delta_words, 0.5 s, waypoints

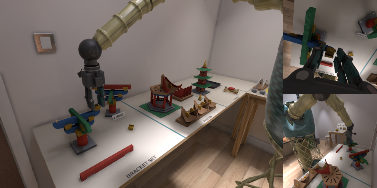R -195 309 622, 1 100 0, 73 -1 68, 37. Camera 502, 1 38 92, 100 -3 0

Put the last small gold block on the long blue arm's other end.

R right 40 up 34 away 20 ccw 11 tipleft 1 open 3
